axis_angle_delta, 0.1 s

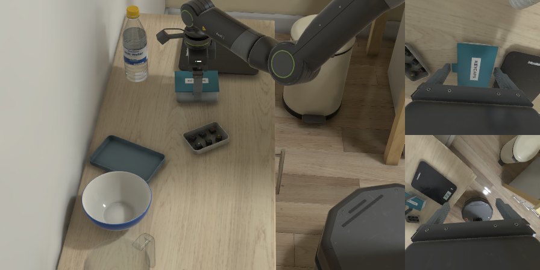R 601 26 276, 0 0 -100, 0 -100 0, 110. L 521 400 51, 0 0 -100, 78 -62 0, 104. Camera -496 1286 1172, 53 -48 -70, -65 -76 2

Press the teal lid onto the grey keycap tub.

right position: -0.1 0.0 0.1
left position: 0.0 0.0 0.0; gripper: 11.0
